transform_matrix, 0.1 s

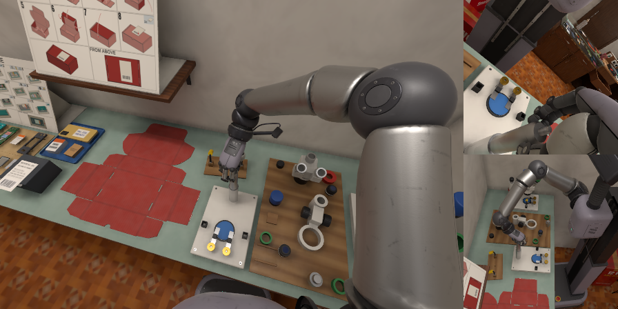R 406 24 199, 0 0 -100, -90 43 0, 22, tips 13 20 105, 20 54 105, 5 56 105, -8 34 55. Base. Camera 124 6 682, 59 5 -81, 8 -100 0
matrix: -0.429 -0.903 -0.004 0.406 -0.903 0.429 0.002 0.024 0.000 0.005 -1.000 0.199; gripper: 0.022; thumb: 0.013 0.020 0.105; index: 0.020 0.054 0.105; middle: 0.005 0.056 0.105; ring: -0.008 0.034 0.055
base: 0.000 0.000 0.000

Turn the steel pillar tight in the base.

matrix: -0.431 -0.903 -0.006 0.405 -0.903 0.431 0.001 0.024 0.002 0.006 -1.000 0.199; gripper: 0.004; thumb: 0.014 0.031 0.102; index: 0.020 0.051 0.104; middle: 0.005 0.050 0.103; ring: -0.008 0.034 0.053
